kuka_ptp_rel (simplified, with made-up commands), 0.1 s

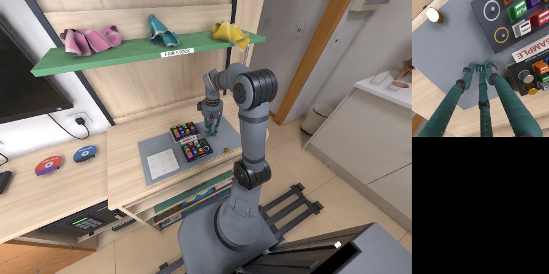R joints 47 -48 13 104 -20 74 -34, 488 -109 28, 0 1 -100, -25 97 1, 31. Torso joints 608. Base. Head -24 48. Camera 12 136 581, 61 -28 -74, -41 -91 0

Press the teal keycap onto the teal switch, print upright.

PTP_REL {A1 0.01, A2 -0.02, A3 0.04, A4 0.07, A5 0.05, A6 -0.14, A7 0.05}
GRIP(13.6)
